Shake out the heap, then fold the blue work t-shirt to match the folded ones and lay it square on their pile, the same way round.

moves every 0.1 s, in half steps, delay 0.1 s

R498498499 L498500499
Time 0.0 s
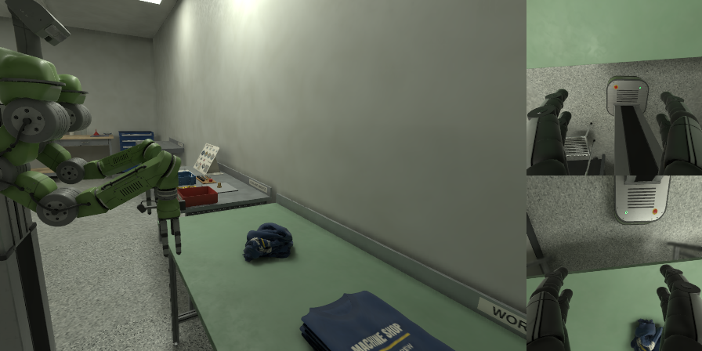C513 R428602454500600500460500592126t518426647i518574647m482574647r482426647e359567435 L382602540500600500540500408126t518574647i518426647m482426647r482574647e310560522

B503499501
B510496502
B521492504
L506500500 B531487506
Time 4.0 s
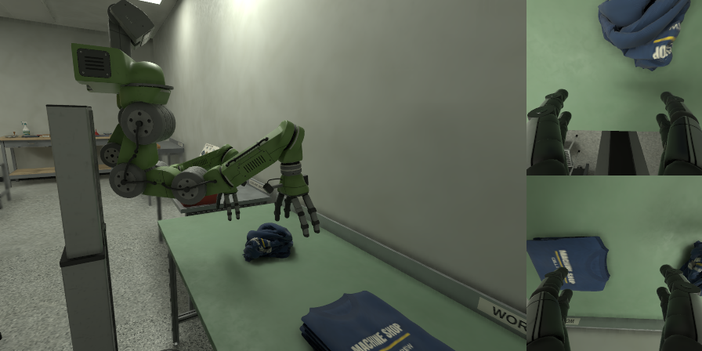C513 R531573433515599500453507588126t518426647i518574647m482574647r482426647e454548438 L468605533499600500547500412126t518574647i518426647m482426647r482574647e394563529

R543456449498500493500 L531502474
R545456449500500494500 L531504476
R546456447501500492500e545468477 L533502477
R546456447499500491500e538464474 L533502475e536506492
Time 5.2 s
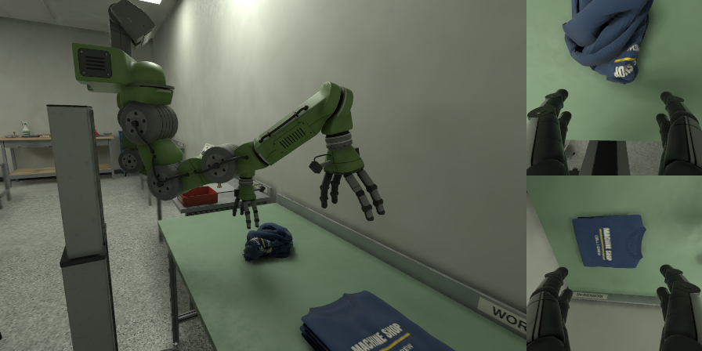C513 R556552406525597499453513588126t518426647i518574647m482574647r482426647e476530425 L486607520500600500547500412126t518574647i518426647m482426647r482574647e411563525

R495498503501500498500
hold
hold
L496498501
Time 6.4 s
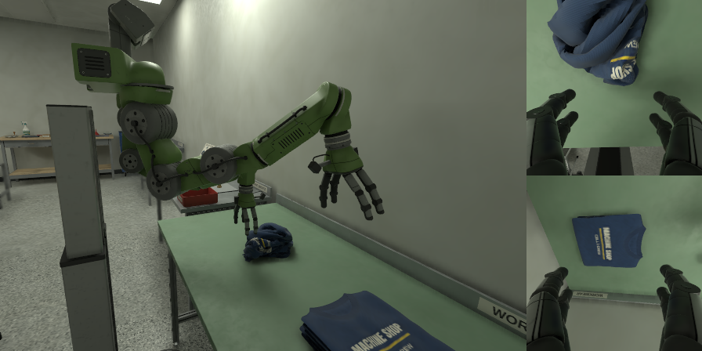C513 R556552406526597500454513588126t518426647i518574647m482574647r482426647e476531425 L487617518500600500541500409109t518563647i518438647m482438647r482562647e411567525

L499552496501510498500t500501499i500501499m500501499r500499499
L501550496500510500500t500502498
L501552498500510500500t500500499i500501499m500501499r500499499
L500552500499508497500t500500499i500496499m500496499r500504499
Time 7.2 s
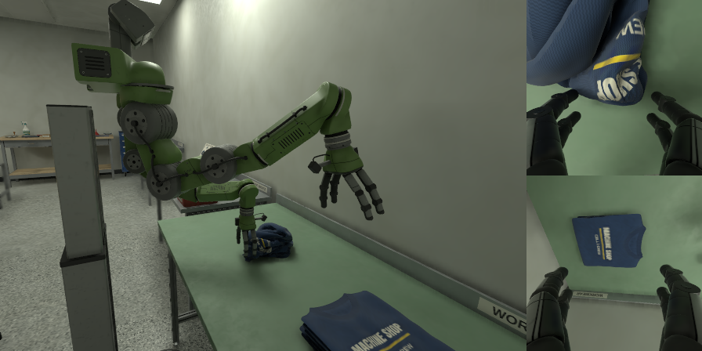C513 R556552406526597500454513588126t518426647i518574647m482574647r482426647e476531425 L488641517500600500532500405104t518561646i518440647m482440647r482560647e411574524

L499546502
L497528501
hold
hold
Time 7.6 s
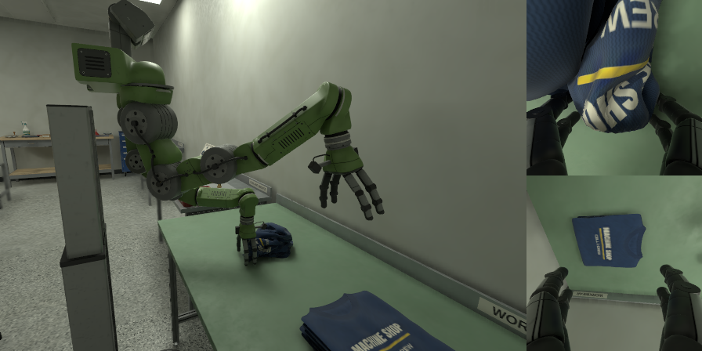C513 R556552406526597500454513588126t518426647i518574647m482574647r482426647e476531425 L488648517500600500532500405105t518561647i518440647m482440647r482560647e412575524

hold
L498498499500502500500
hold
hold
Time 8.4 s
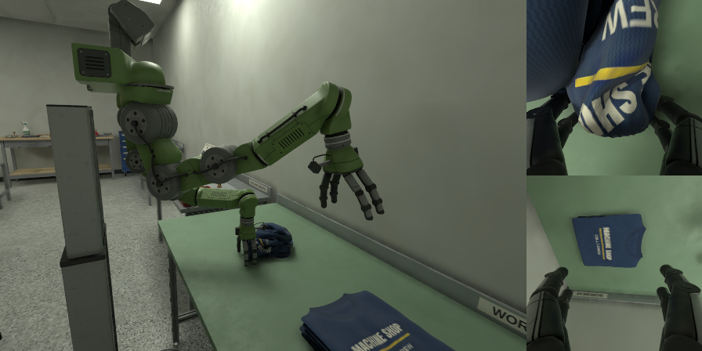C513 R556552406526597500454513588126t518426647i518574647m482574647r482426647e476531425 L488648517500600500532500405097t518555646i518442646m482443647r482557647e412575524

Li500506500m500505500r500495500
Lt500499500i500506500m500505500r500495500
Lt500498500i500506500m500505500r500495500
Lt500497500i500507501m500505500r500494500
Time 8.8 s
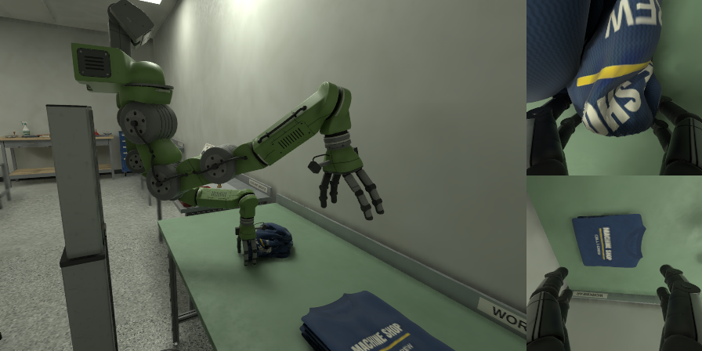C513 R556552406526597500454513588126t518426647i518574647m482574647r482426647e476531425 L488648517500600500532500405091t518553646i518446646m482449647r482553646e412576524

Lt500497500i500507501m500505500r500494500
Lt500497500m500505500r500494500
Lt500497500i500506500m500505500r500494500
Lt500497500m500505500r500494500
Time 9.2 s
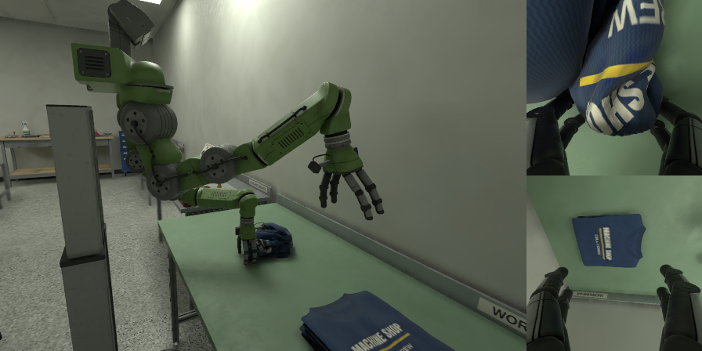C513 R556552406526597500454513588126t518426647i518574647m482574647r482426647e476531425 L488648517500600501532500405083t518549646i518450646m482455647r482547646e412575524

Lt500497500i500506500m500505500r500494500
Lt500497500i500506500m500505500r500494500
Lt500497500i500506500m500505500r500495500
Lt500496500i500506501m500505500r500495501
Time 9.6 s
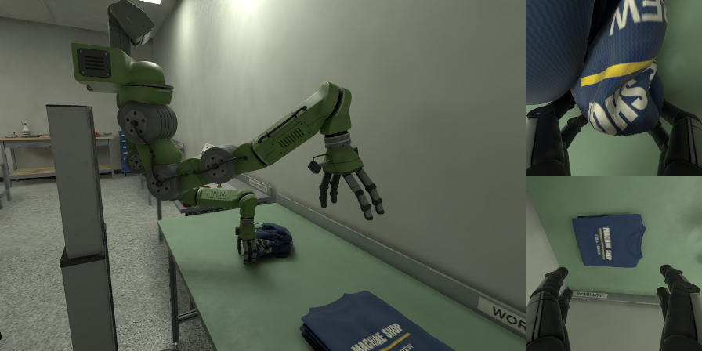C513 R556552406526597500454513588126t518426647i518574647m482574647r482426647e476531425 L488648517500600500532500405075t518546646i518455646m482460647r482541646e412575524

Lt500496500i500506501m500505500r500495501
Lt500495500m500505500r500495500
Lt500495500i500505500m500505500r500495500
Lt500495500i500505500m500505500r500495500
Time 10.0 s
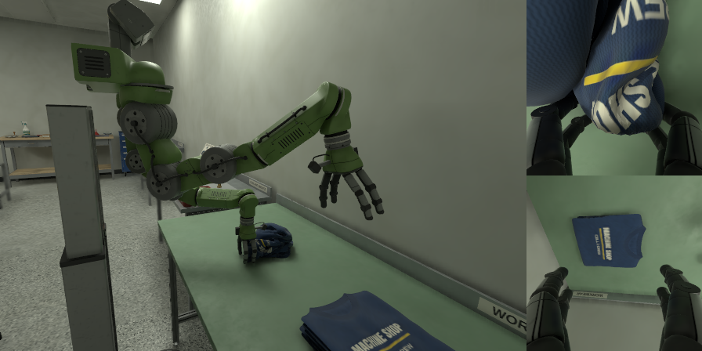C513 R556552406526597500454513588126t518426647i518574647m482574647r482426647e476531425 L488648517500600501532500405066t518540646i518458646m482466647r482536647e412575524

Lt500495500i500505500m500505500r500495500
Lt500495500i500505500m500505500r500495500
Lt500495500i500505500m500505500r500495500
Lt500495500i500505500m500505500r500495500
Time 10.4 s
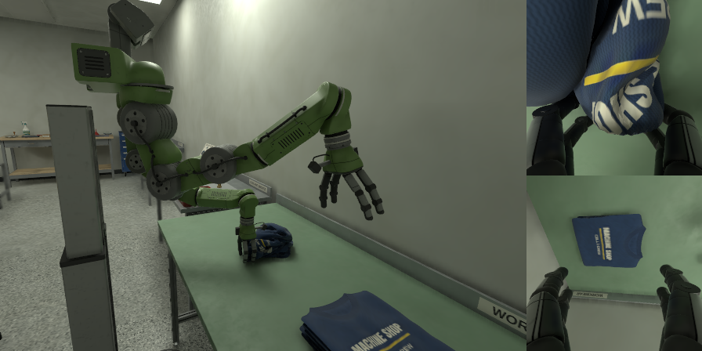C513 R556552406526597500454513588126t518426647i518574647m482574647r482426647e476531425 L489648517500600500532500405057t518534646i518461646m482472647r482532647e412575524

Lt500495500i500505500m500505500r500495500
Lt500495500i500505500m500505500r500495500
Lt500495500m500505500r500495500
Lt500495500i500505500m500505500r500495500
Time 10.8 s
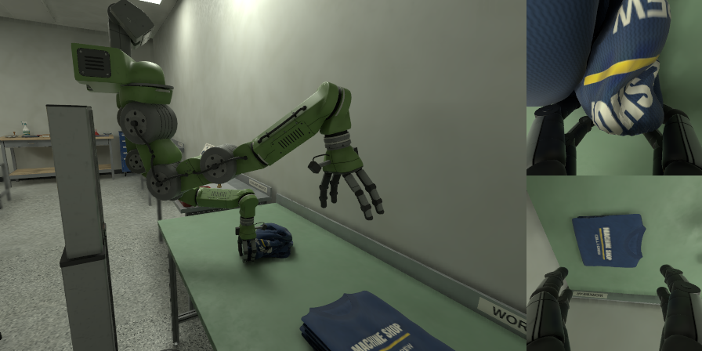C513 R556552406526597500454513588126t518426647i518574647m482574647r482426647e476531425 L488648517500600500532500405048t518528647i518464646m482478647r482527647e412575524

Lt500495500m500505500r500495500
Lt500495500i500505500m500505500r500495500
Lt500495500m500505500r500495500
Lt500495500i500505501m500505500r500495500
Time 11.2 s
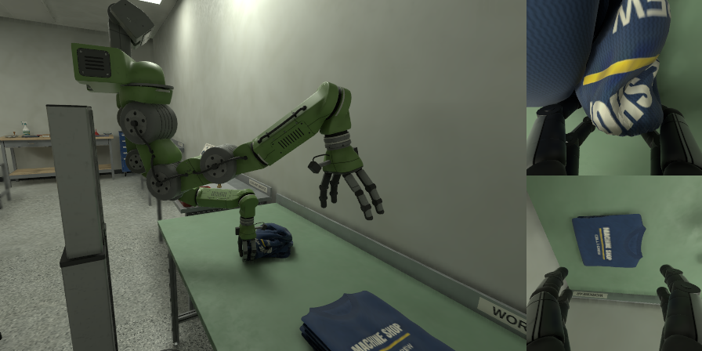C513 R556552406526597500454513588126t518426647i518574647m482574647r482426647e476531425 L488648517500600500532500405039t518522647i518466646m482483647r482522647e412575524

Lt500495500m500505500r500495500
Lt500495500i500505500m500505500r500495500
Lt500495500i500505500m500505500r500495500
Lt500495500i500505500m500505500r500495500
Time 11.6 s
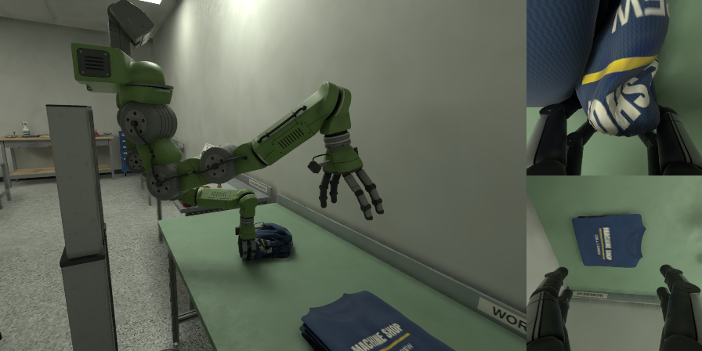C513 R556552406526597500454513588126t518426647i518574647m482574647r482426647e476531425 L488648517500600501532501405031t518516647i518469646m482489647r482516647e412575524

Lt500495500i500505500m500506500r500495500
Lt500494500i500505500m500506500r500495500
Lt500494500i500505500m500506500r500495500
Lt500494500i500505500m500506500r500495500
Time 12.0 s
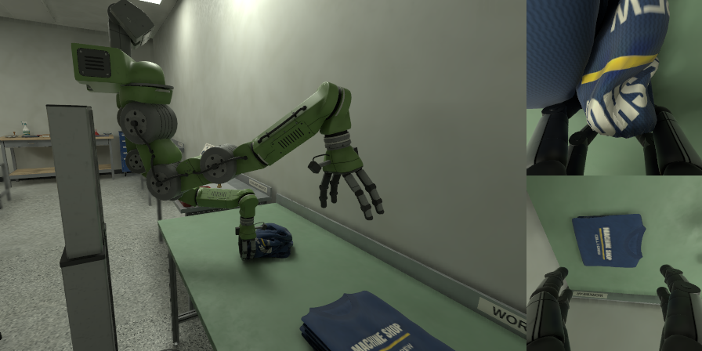C513 R556552406526597500454513588126t518426647i518574647m482574647r482426647e476531425 L488648517500600501532501405022t518510647i518472647m482494647r482511647e412575524

Lt500494499i500505500r500494499
Lt500493499i500505500r500493499
Lt500494500i500505500m500504499r500497499
Lt500495500i500506500
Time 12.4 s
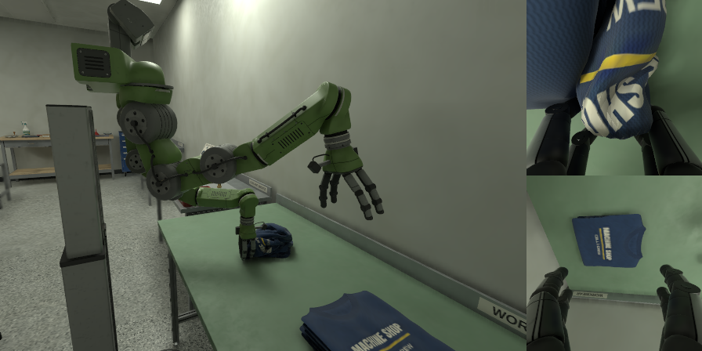C513 R556552406526597500454513588126t518426647i518574647m482574647r482426647e476531425 L489648517500600500532500405013t518504647i518475647m482495648r482511648e412575524

Lm500504498
Li500507499
Lt500490495i500513496m500515493r500486494
Lt500477486i500532486m500533479r500468481
Lt500467476i500546472m500546462r500454465
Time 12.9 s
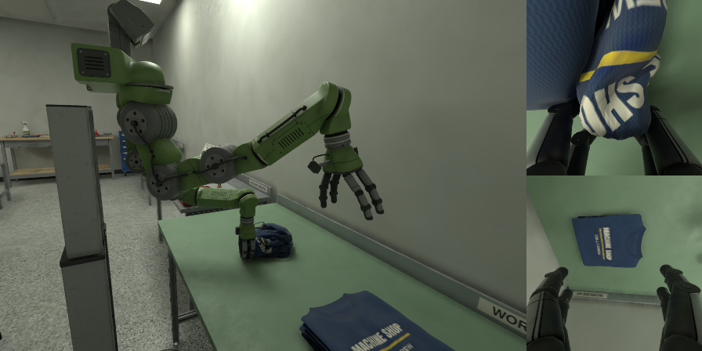C513 R556552406526597500454513588126t518426647i518574647m482574647r482426647e476531425 L488648517500600500532500405006t518500647i518479646m482495648r482510647e412575524

Lt500466473i500548468m500548456r500451460
Lt500467474i500547469m500548457
Li500547470m500544459r500455462
hold
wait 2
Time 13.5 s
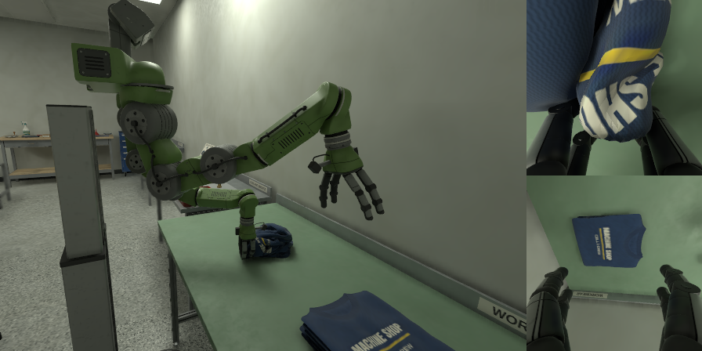C513 R556552406526597500454513588126t518426647i518574647m482574647r482426647e476531425 L488648517500600500532500405004t519499646i518479645m482499646r482507646e412576524

hold
L492474499
L488446498
L489432496
L489432496
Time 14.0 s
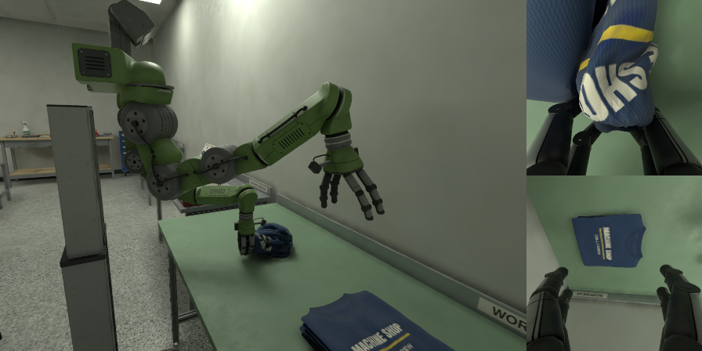C513 R556552406526597500454513588126t518426647i518574647m482574647r482426647e476531425 L487639517500600500532500405004t519499646i518479645m482499646r482507646e409574524

L492432499501500498500
L496432501500500494500
L497432501501500490500
L497434503504498489500
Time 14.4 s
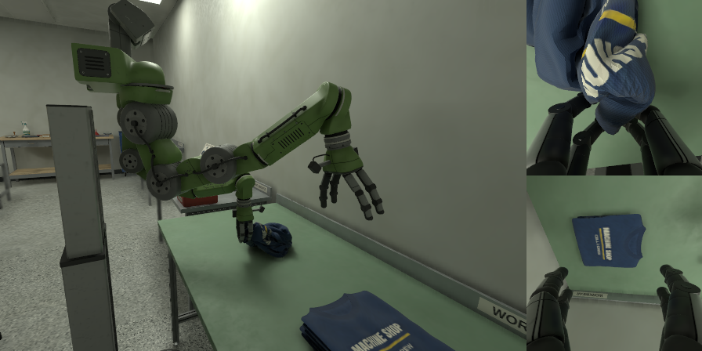C513 R556552406526597500454513588126t518426647i518574647m482574647r482426647e476531425 L486625517505600501531499405004t519499646i518479645m482499646r482507646e407572524

L497434503504498489500
L494434505504500489500
L494432505504500489500
L496434505504500487500
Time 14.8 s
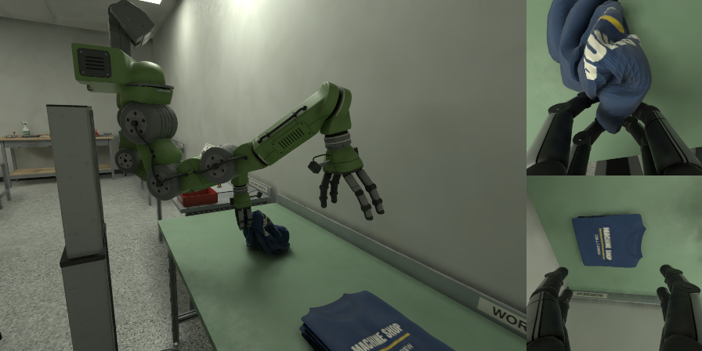C513 R556552406526597500454513588126t518426647i518574647m482574647r482426647e476531425 L486610517514599503532499405004t519499646i518479645m482499646r482507646e403569524

L498434508502500486500
L498434508502500488500
L499434508504500489500
L499434510504500487500
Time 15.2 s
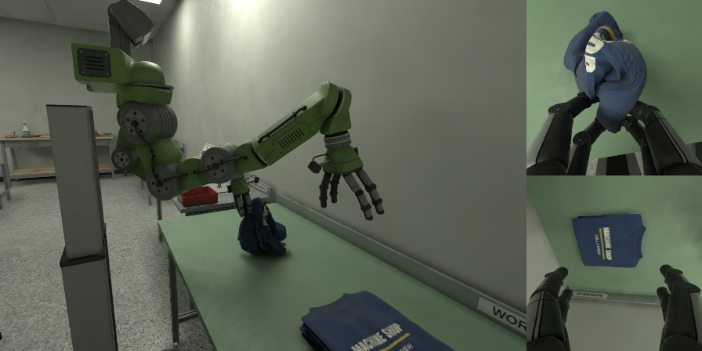C513 R556552406526597500454513588126t518426647i518574647m482574647r482426647e476531425 L486596519524597505532497405004t519499646i518479645m482499646r482507646e401566525

L499434510504500487500
L499434510504500489500
L500434513502500488500
L502434513502500486500
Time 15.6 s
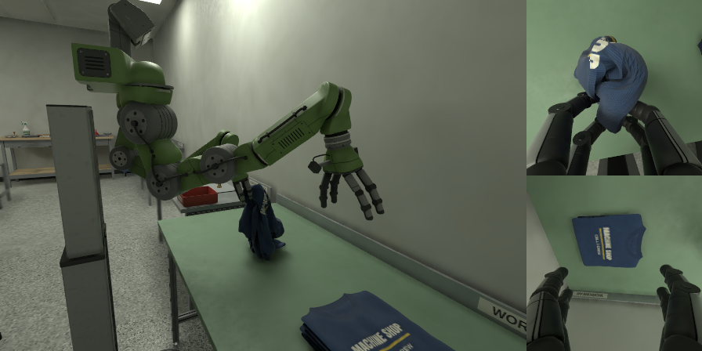C513 R556552406526597500454513588126t518426647i518574647m482574647r482426647e476531425 L487582521533594508532497405004t518499646i518479645m482499646r482507646e401562525

L504434514504500487500
L504440514504500489500
L501462511502500492500
hold
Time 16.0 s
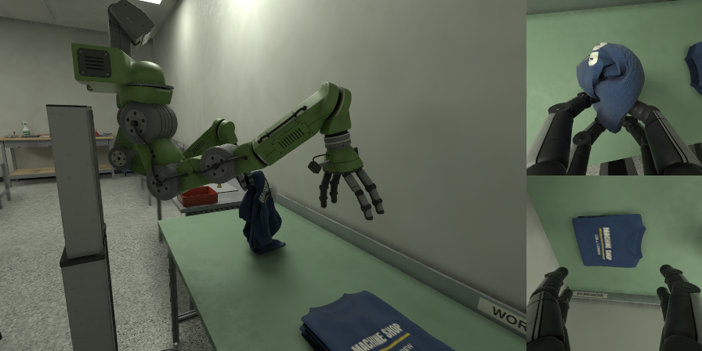C513 R556552406526597500454513588126t518426647i518574647m482574647r482426647e476531425 L489570524541591510531496405004t518499646i518479645m482499646r482507646e401559525

L497498501
hold
hold
hold
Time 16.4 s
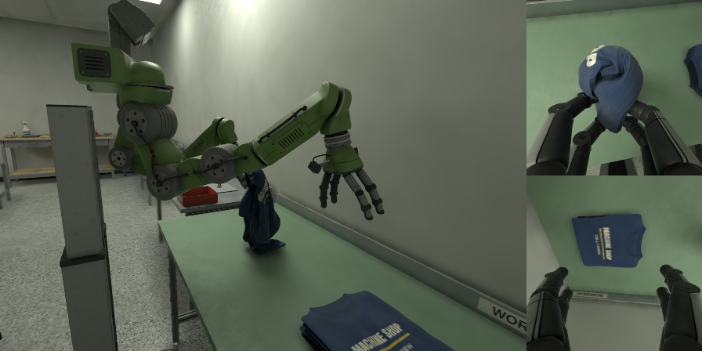C513 R556552406526597500454513588126t518426647i518574647m482574647r482426647e476531425 L489570524541591510531496405004t518499646i518479645m482499646r482507646e402559525

hold
hold
hold
hold
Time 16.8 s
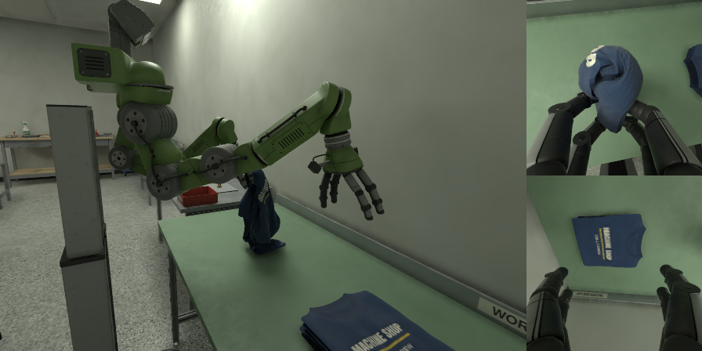C513 R556552406526597500454513588126t518426647i518574647m482574647r482426647e476531425 L489570524541591510531496405004t518499646i518479645m482499646r482507646e402559525

hold
hold
hold
hold
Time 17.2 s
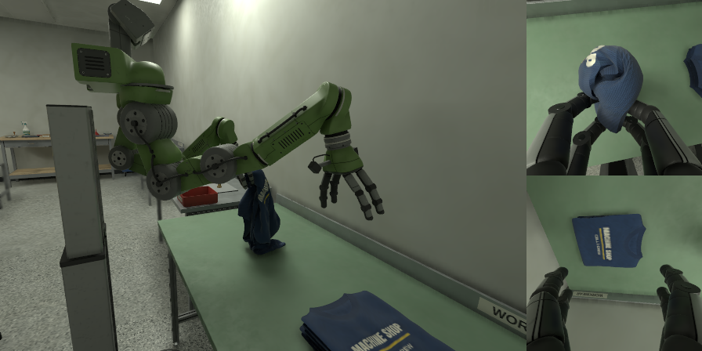C513 R556552406526597500454513588126t518426647i518574647m482574647r482426647e476531425 L489570524540591510531496405004t518499646i518479645m482499646r482507646e402559525

hold
hold
hold
L497494501501500498500
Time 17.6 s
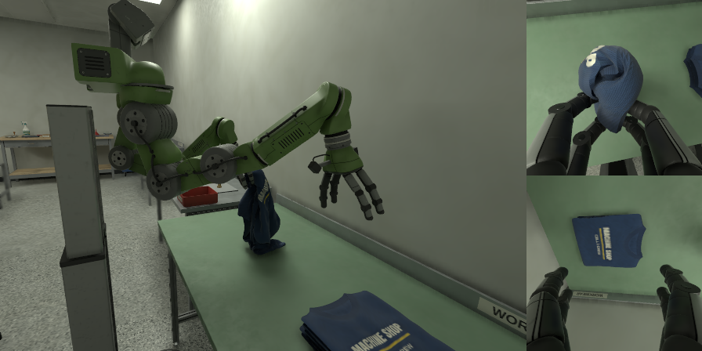C513 R556552406526597500454513588126t518426647i518574647m482574647r482426647e476531425 L489570524541591510531496405004t518499646i518479645m482499646r482507646e402559525

L506464508502502488500
L512432516505504478500
L515418519507504473500
L515416519507504473500
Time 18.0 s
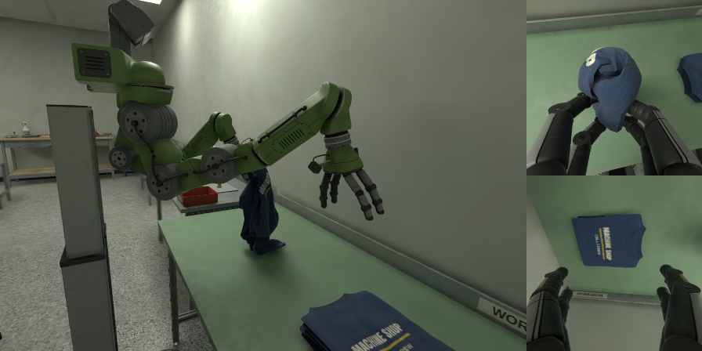C513 R556552406526597500454513588126t518426647i518574647m482574647r482426647e476531425 L492558527552585511529495404004t518499646i518479645m482499646r482507646e402557525

L515416517507504473500
L514418517507506473500
L512418516507506473500
L512416516507504473500
